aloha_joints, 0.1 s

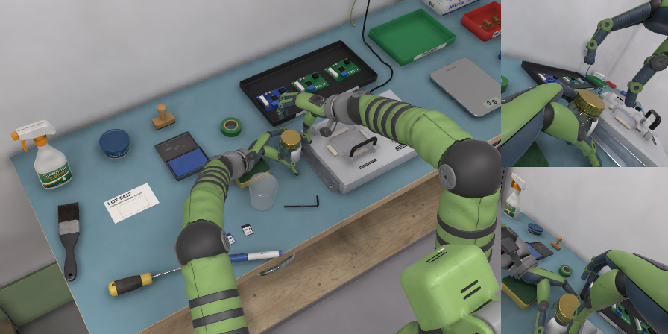R joints -46 22 -60 109 -103 -21 87, 685 -281 138, 28 8 -96, 93 23 29, 82, tips 15 -8 144, 23 89 144, 6 89 144. L joints -22 68 1 67 -100 -44 121, 670 -282 28, -44 -77 -46, -82 56 -16, 84, tips 15 8 143, 23 -91 143, 6 -91 143. Torso joints 396. Camera -82 369 1248, 51 -34 -79, -53 -85 3
[-0.377, 1.184, 0.013, 1.168, -1.739, -0.768, 2.118, 0.71, 0.015, 0.008, 0.143, 0.023, -0.091, 0.143, 0.006, -0.091, 0.143, -0.799, 0.381, -1.054, 1.898, -1.797, -0.371, 1.522, 0.69, 0.015, -0.008, 0.144, 0.023, 0.089, 0.144, 0.006, 0.089, 0.144, 0.396]

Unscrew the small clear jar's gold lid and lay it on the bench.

[-0.377, 1.184, 0.012, 1.165, -1.741, -0.770, 2.122, 0.71, 0.015, 0.008, 0.143, 0.023, -0.091, 0.143, 0.006, -0.091, 0.143, -0.797, 0.382, -1.052, 1.898, -1.794, -0.370, 1.520, 0.69, 0.015, -0.007, 0.144, 0.023, 0.088, 0.143, 0.006, 0.089, 0.144, 0.396]
